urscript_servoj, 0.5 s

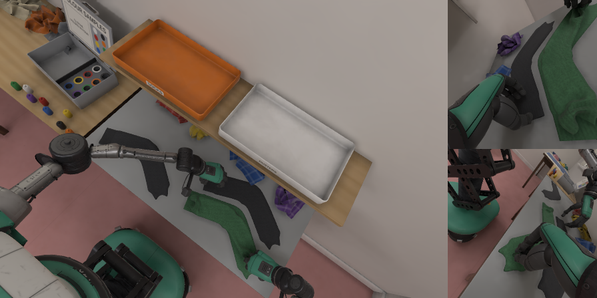R joints 15 63 -9 91 101 -89 -90, 403 -375 37, 0 0 -100, -8 100 0, 0, tips 16 36 125, 21 50 125, 6 52 127, -13 47 122, -28 49 109. L joints 77 17 -84 74 73 -47 -2, 564 -76 40, -1 0 -100, -52 85 0, 41, tips 15 -19 124, 21 -75 125, 4 -75 125, -12 -75 121, -28 -76 109. Torso joints 225. Base. Camera 322 -179 978, 38 15 -91, 58 -81 11
servoj([0.2645, 1.1057, -0.1606, 1.5872, 1.7546, -1.5492, -1.5757]) # right
rq_move(255) # right
set_thumb([0.016, 0.036, 0.125]) # right
set_index([0.021, 0.050, 0.125]) # right
set_middle([0.006, 0.052, 0.127]) # right
set_ring([-0.013, 0.047, 0.122]) # right
set_little([-0.028, 0.049, 0.109]) # right
servoj([1.3481, 0.2969, -1.4736, 1.2855, 1.2685, -0.8132, -0.0414]) # left
rq_move(147) # left
set_thumb([0.015, -0.019, 0.124]) # left
set_index([0.021, -0.075, 0.125]) # left
set_middle([0.004, -0.075, 0.125]) # left
set_ring([-0.012, -0.075, 0.121]) # left
set_little([-0.028, -0.076, 0.109]) # left
set_torso([0.225])
set_base([0.000, 0.000, 0.0000])

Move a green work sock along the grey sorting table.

servoj([0.2227, 1.1248, -0.1397, 1.5976, 1.7664, -1.5436, -1.5965]) # right
set_thumb([0.021, 0.081, 0.099]) # right
set_index([0.018, 0.023, 0.112]) # right
set_middle([0.005, 0.037, 0.118]) # right
set_little([-0.027, 0.050, 0.109]) # right
servoj([1.3486, 0.2971, -1.4740, 1.2867, 1.2672, -0.8134, -0.0398]) # left
set_base([0.000, 0.000, -0.0002])
